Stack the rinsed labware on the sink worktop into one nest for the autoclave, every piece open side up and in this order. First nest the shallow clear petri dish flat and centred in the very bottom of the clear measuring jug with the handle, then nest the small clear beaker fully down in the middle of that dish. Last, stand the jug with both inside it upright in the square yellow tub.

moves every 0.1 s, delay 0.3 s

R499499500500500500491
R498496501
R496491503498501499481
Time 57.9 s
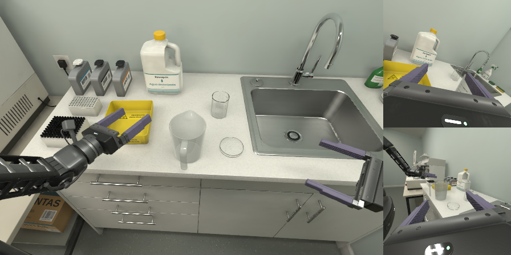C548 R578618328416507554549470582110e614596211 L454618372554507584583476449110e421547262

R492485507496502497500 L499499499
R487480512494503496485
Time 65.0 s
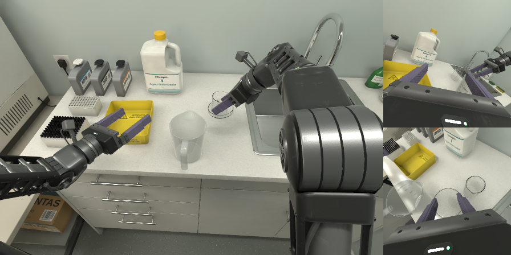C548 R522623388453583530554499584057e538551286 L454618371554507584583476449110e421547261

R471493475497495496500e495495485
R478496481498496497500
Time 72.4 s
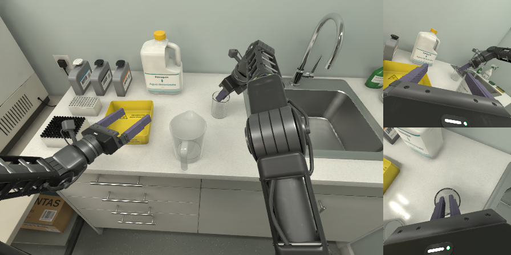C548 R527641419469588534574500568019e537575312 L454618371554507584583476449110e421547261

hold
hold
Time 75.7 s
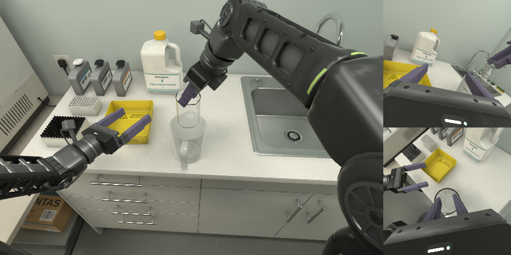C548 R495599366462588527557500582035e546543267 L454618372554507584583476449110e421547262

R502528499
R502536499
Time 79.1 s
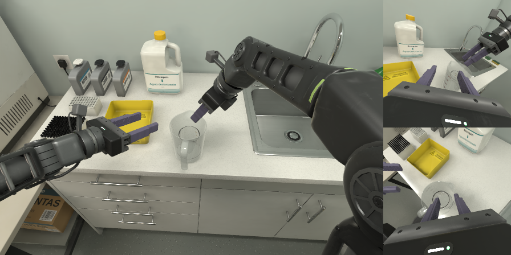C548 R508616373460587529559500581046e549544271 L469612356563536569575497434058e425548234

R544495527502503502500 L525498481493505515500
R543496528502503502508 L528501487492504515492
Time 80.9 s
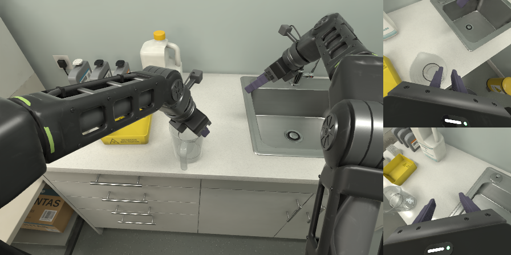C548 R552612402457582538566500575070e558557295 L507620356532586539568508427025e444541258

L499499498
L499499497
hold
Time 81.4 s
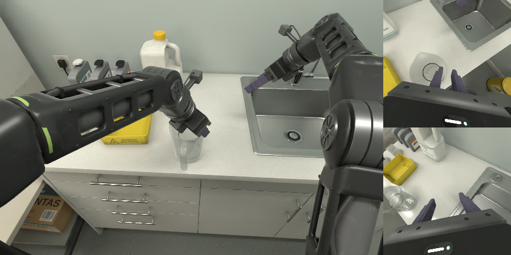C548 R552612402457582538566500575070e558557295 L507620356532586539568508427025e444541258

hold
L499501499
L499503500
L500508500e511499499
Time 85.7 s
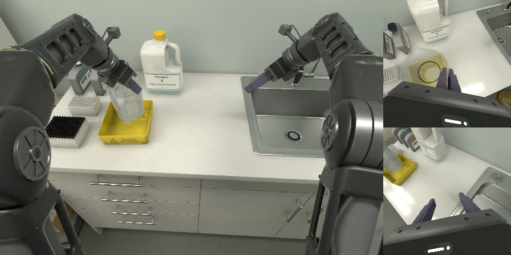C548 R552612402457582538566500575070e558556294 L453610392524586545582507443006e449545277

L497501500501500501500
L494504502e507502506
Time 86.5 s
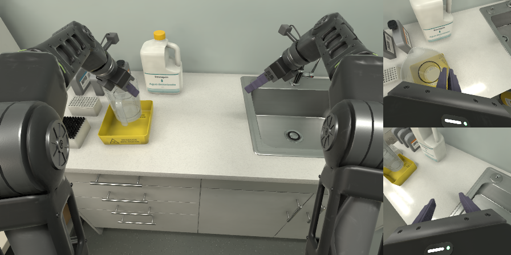C548 R552612402457582538566500575070e558556294 L450616394523586545582507443006e453546281

L499516498e508504507
L499511498e507503506
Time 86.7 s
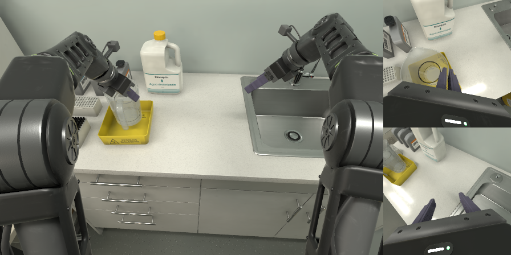C548 R552612402457582538566500575070e558556294 L449624395523586545582508443006e455547284

L499506499
L500502499
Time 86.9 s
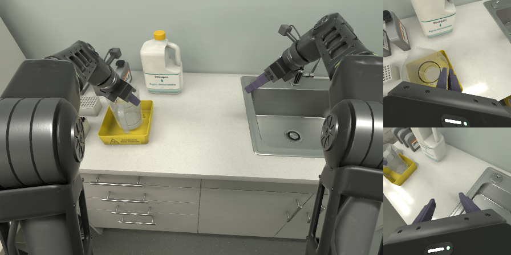C548 R552612402457582538566500575070e558556294 L449627395523586545582508443006e456548284

hold
hold
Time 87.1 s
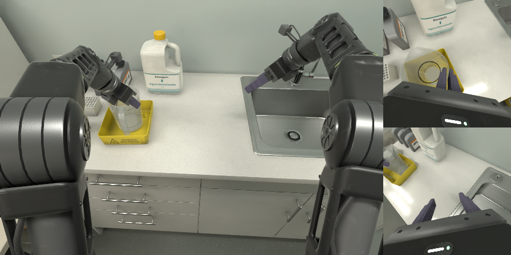C548 R552612402457582538566500575070e558556294 L449630395523586545582508443006e457548286

L500499499
hold
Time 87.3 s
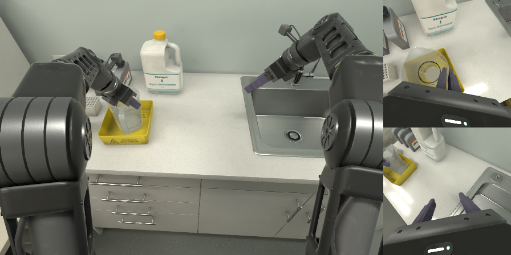C548 R552612402457582538566500575070e558556294 L449630395523586545582508443006e457548286

L500500499500500500514
hold
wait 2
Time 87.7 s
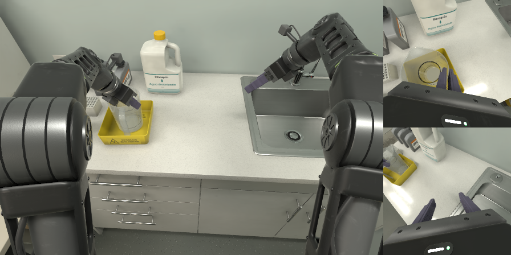C548 R552612402457582538566500575070e558556294 L449630395523586545582508443006e457548286

hold
hold
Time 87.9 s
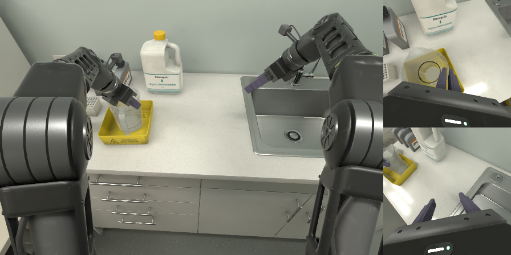C548 R552612402457582538566500575070e558556294 L449630395523586545582508443016e457548286

hold
hold
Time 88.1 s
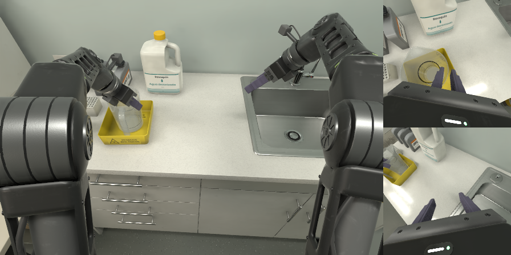C548 R552612402457582538566500575070e558556294 L449630395523586545582508443020e457548286

L499495498
L498490497500500500508
L498484495
L496478493500500500533
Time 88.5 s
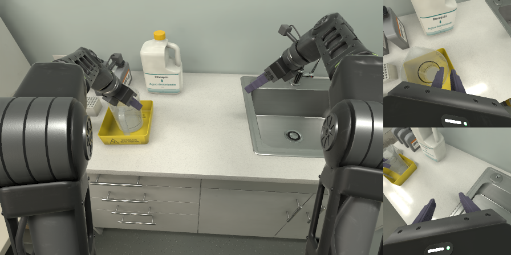C548 R552612402457582538566500575070e558556294 L449630395523586545582508443020e457548286

L493471489
L490468484500500500538
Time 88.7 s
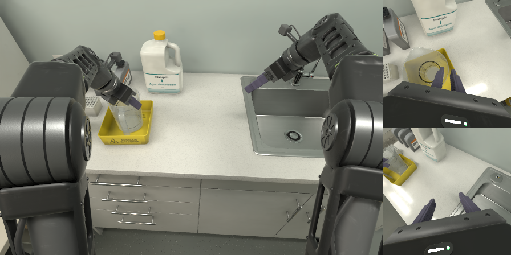C548 R552612402457582538566500575070e558556294 L448628394523586545582508443020e457548284

L486467479
L484469476500500500500
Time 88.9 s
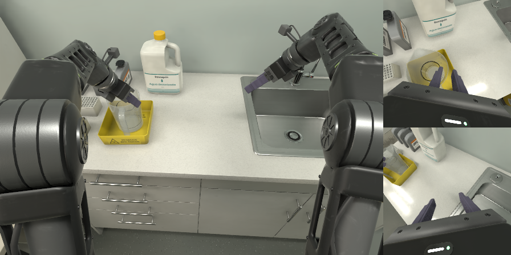C548 R552612402457582538566500575070e558556294 L448624393523586545582508443031e457547283

L484473476
L486477479
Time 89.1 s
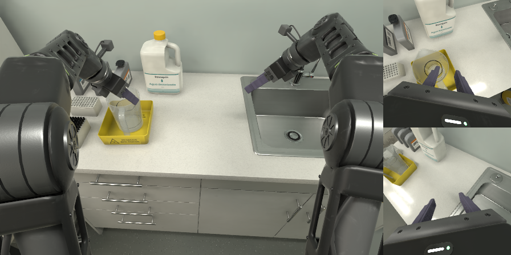C548 R552612402457582538566500575070e558556294 L445615389523586545582508443054e454545277

L490484485
L495490490e495498493
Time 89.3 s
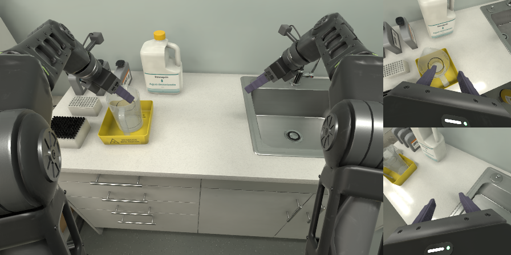C548 R552612402457582538566500575070e558556295 L441608384523586545582508444069e452543271

L498495495
hold
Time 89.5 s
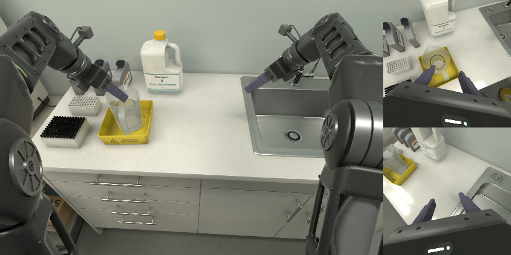C548 R552612402457582538566500575070e558556295 L438604380523586545582508444069e451542269

hold
hold
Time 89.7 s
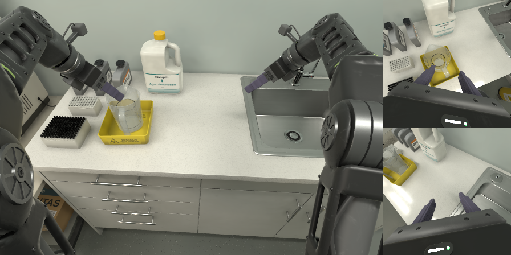C548 R552612402457582538566500575070e558556295 L438603379523586545582508443069e450542268

hold
hold
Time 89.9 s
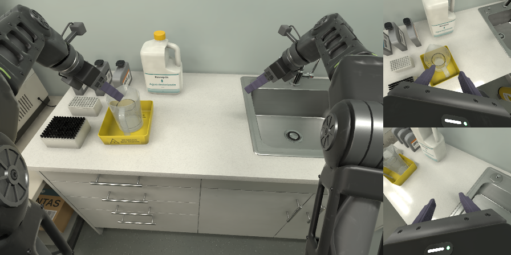C548 R552612402457582538566500575070e558556295 L437603378523586545582508443069e450542268

hold
hold
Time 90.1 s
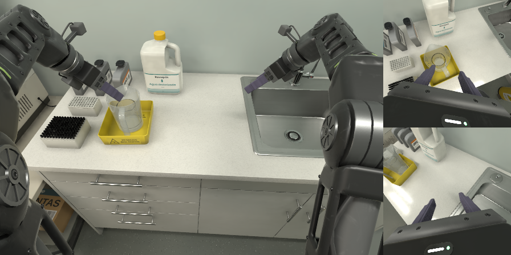C548 R552612402457582538566500575070e558556295 L437603378523586545582508443069e450542268

hold
hold
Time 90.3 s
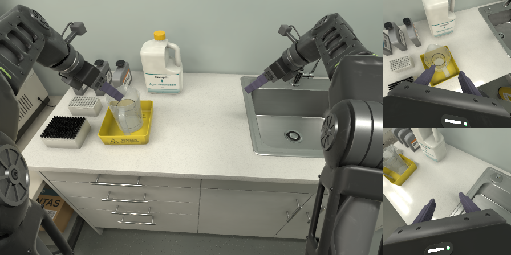C548 R552612402457582538566500575070e558556295 L437603378523586545582508443069e450542268

hold
hold
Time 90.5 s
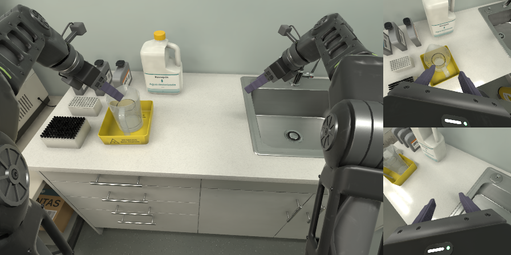C548 R552612402457582538566500575070e558556295 L437603378523586545582508443069e450542268

done
